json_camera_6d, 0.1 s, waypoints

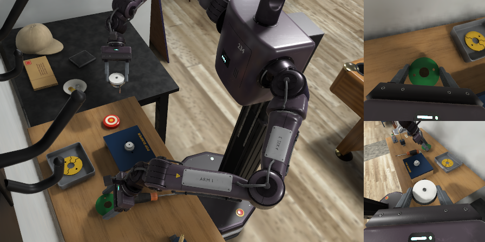R -249 -162 1233, 2 100 0, -99 2 -16, 60. L -246 273 1056, -66 55 51, -16 -77 62, 77. Base. Camera 1047, 12 -64 -76
{"right": {"position": [-0.249, -0.162, 1.233], "rotation": [0.162, 0.000, -0.987, -0.987, 0.018, -0.162], "gripper": 0.060}, "left": {"position": [-0.246, 0.273, 1.056], "rotation": [-0.736, -0.325, -0.594, -0.160, -0.769, 0.619], "gripper": 0.077}, "base": [0.000, 0.000, 0.000]}

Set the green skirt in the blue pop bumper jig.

{"right": {"position": [-0.249, -0.163, 1.233], "rotation": [0.165, -0.002, -0.986, -0.986, 0.014, -0.165], "gripper": 0.050}, "left": {"position": [-0.239, 0.243, 1.042], "rotation": [-0.738, -0.315, -0.597, -0.175, -0.765, 0.620], "gripper": 0.067}, "base": [-0.001, 0.001, 0.000]}
